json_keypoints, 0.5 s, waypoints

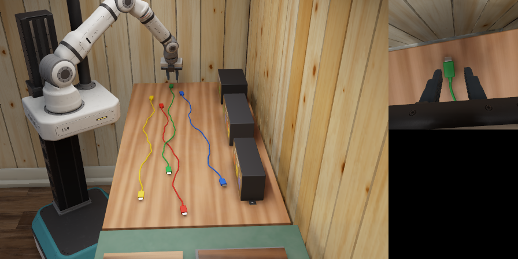R -106 637 60, -27 20 -94, 61 80 0, 35. Base. Camera 1619 -412 935, -71 49 -51, 57 82 0
{"arm": {"points": [-73.7, 612.9, 173.4, -122.9, 615.3, 60.6, -89.8, 658.7, 60.3]}, "base": [0.0, 0.0, 0.000]}

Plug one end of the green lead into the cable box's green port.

{"arm": {"points": [-81.4, 608.2, 132.0, -130.6, 609.3, 19.2, -98.5, 653.5, 18.8]}, "base": [0.1, 0.0, 0.000]}
